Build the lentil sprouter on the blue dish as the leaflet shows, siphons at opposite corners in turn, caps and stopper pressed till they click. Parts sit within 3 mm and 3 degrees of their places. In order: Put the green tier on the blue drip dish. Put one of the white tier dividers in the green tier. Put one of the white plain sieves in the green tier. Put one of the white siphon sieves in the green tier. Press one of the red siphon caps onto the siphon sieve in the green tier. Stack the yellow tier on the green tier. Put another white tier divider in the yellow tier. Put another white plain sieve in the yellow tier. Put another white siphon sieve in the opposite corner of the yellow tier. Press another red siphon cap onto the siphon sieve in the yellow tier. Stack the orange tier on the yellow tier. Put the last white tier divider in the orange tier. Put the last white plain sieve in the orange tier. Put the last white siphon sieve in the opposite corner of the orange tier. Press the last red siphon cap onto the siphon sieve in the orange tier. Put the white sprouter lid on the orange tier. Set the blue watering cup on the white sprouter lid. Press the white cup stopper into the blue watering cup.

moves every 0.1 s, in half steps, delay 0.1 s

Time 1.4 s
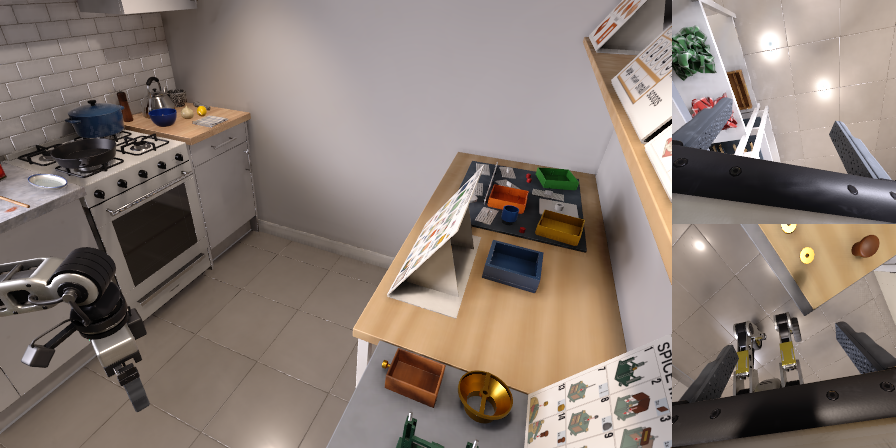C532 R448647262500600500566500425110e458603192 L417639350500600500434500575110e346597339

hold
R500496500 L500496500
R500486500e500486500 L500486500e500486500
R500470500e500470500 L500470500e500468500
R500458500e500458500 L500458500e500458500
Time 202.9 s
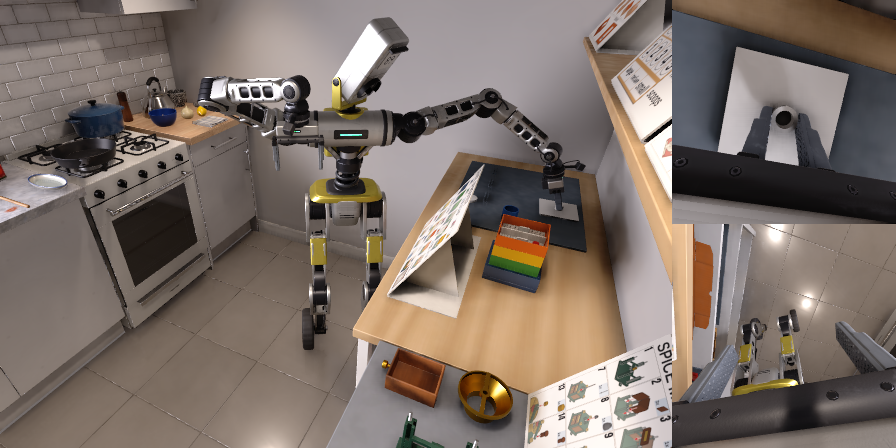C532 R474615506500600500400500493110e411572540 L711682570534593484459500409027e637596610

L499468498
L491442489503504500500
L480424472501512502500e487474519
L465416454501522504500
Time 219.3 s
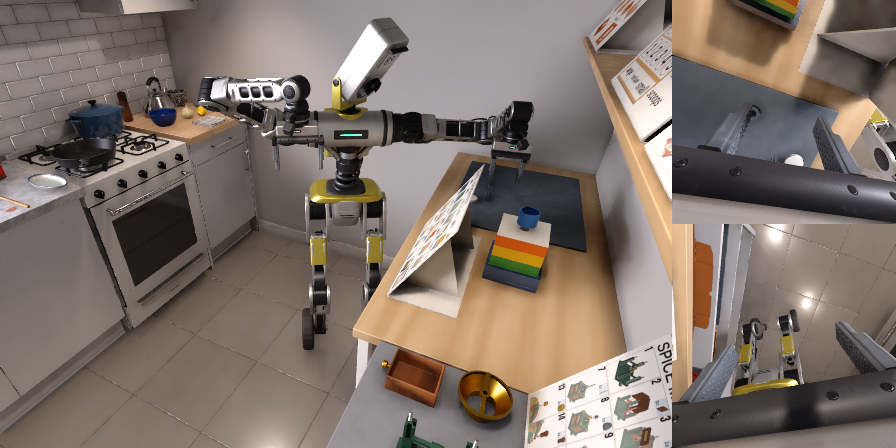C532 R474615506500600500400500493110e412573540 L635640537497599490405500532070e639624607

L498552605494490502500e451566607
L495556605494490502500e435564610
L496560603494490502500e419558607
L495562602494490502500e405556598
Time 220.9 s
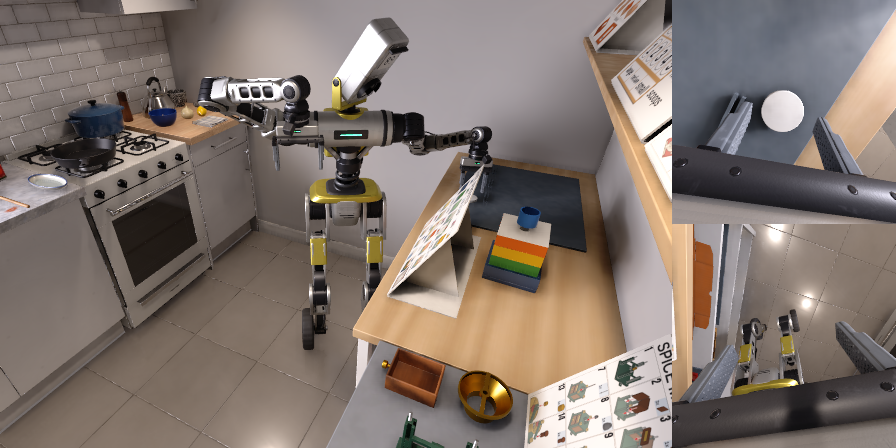C532 R474615506500600500400500493110e412572540 L633678590497598480401500515070e590651651

L500528500
L500534497
L500530497
L500520500
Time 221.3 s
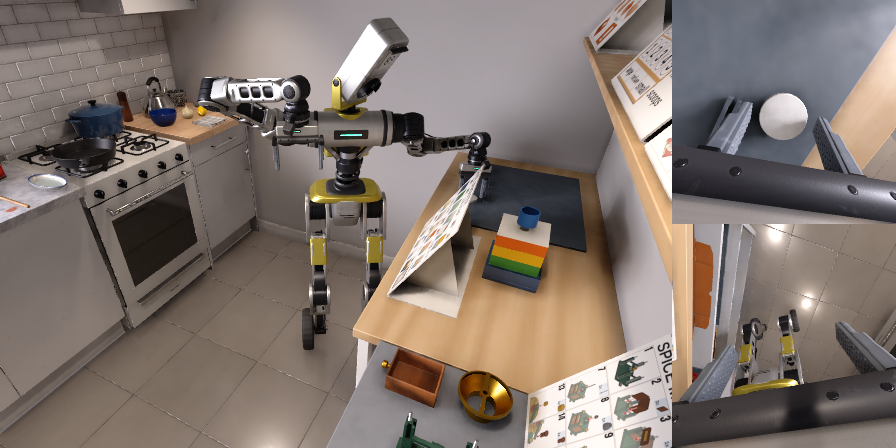C532 R474615506500600500400500493110e412572540 L633683590497598480401500515070e588653650

hold
L500502500
L500500500500500500460
L500500500500500500460
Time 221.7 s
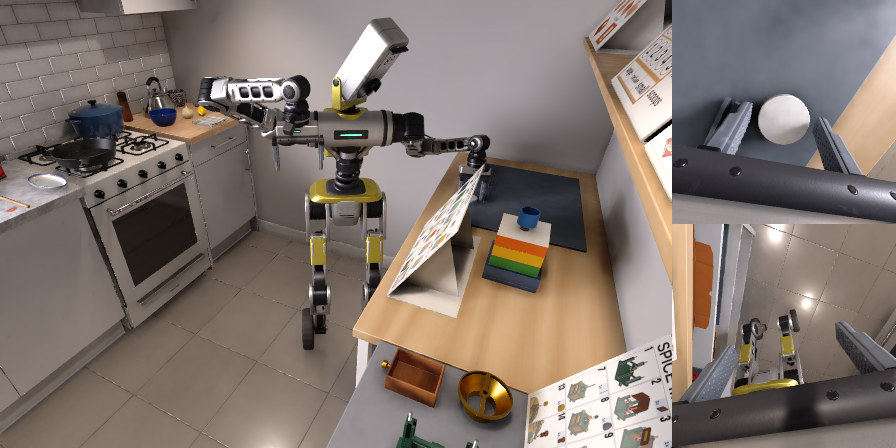C532 R474615506500600500400500493110e412572540 L633685590497598480401500515053e587654650

L500500500500500500460
L500500500500500500490
L500500500500500500490
L500500500500500500490
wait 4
L500484500
L501464494
L503438475500498500500
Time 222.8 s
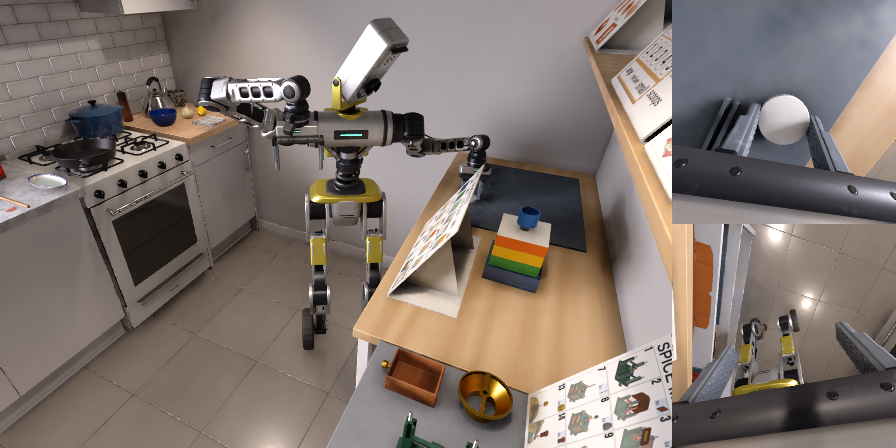C532 R474615506500600500400500493110e412572540 L633682590497598480401500515052e589652650

L504418451500496500500
L505410427500494500500
L508414411500492500500
L509422400500490500500
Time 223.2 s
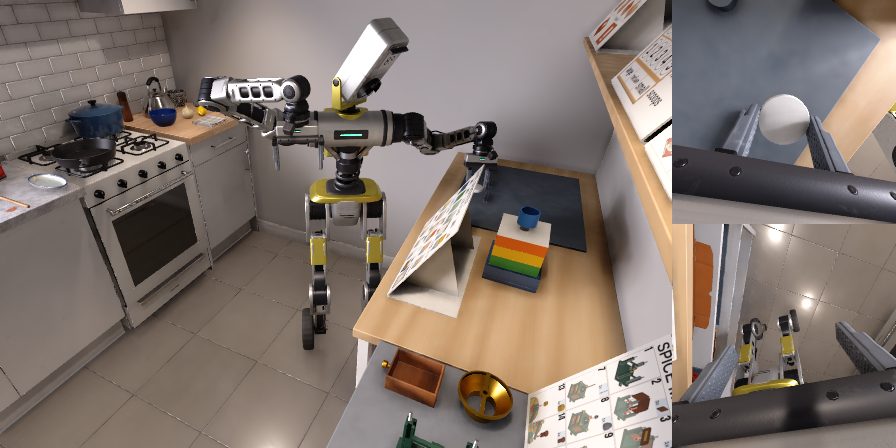C532 R474615506500600500400500493110e412572540 L634665577498598480401500512052e610646642

L509428394500488500500
L509432390498488501500
L507436388498488501500
L505440385499486498500
